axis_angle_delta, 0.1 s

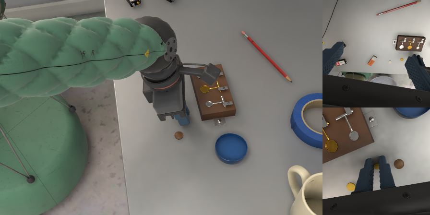R 655 -334 15, 26 0 -97, 0 -100 0, 12. L 758 -105 270, 0 0 -100, 0 -100 0, 110. Camera 646 -772 670, -4 57 -82, 100 1 -5

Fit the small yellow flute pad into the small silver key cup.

right position: 0.7 0.2 2.6; gripper: 1.0
left position: 0.0 0.0 0.0; rotation: -0.76 -0.65 0.06 0.1
